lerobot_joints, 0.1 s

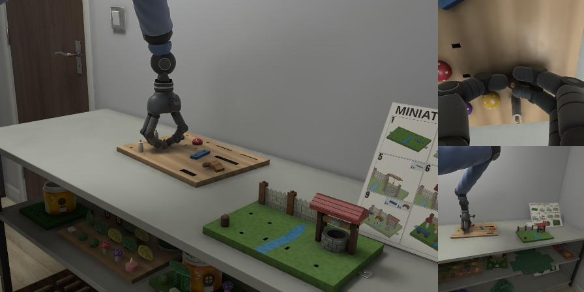R joints -34 122 7 116 -52 10 -19, 589 -579 26, 0 -1 -100, -87 49 -1, 5, tips 0 -16 157, 15 12 159, -15 12 159. Torso joints 610. Base. Camera -589 -1389 475, 85 44 -30, 47 -88 2
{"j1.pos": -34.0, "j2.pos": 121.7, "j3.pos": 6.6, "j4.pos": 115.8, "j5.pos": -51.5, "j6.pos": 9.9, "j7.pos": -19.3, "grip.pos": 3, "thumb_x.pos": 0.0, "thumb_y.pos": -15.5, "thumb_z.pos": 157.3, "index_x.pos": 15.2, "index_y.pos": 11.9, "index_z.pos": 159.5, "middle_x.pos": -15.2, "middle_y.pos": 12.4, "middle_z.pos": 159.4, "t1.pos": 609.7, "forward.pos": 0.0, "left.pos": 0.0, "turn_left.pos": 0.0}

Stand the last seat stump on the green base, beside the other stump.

{"j1.pos": -32.6, "j2.pos": 122.0, "j3.pos": 6.5, "j4.pos": 116.0, "j5.pos": -52.3, "j6.pos": 10.7, "j7.pos": -19.2, "grip.pos": 0, "thumb_x.pos": 0.0, "thumb_y.pos": -10.5, "thumb_z.pos": 154.8, "index_x.pos": 15.2, "index_y.pos": 6.0, "index_z.pos": 157.0, "middle_x.pos": -15.2, "middle_y.pos": 7.0, "middle_z.pos": 156.9, "t1.pos": 609.8, "forward.pos": 0.0, "left.pos": 0.0, "turn_left.pos": 0.0}
